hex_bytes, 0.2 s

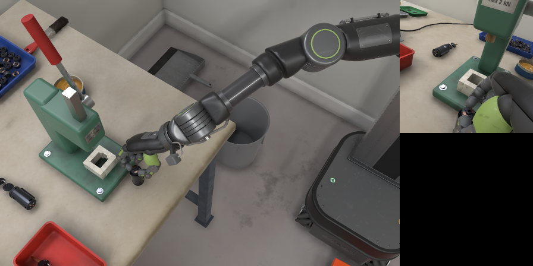R -141 906 406, -21 88 -43, -90 1 44, 8, tips 19 33 97, 21 65 97, 6 50 65, -12 47 58, -26 45 53. Camera 965, 1 87 49, 100 -1 0

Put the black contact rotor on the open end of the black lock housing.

7F180482A800800800EEF800800800800800800800800800800800800800800800
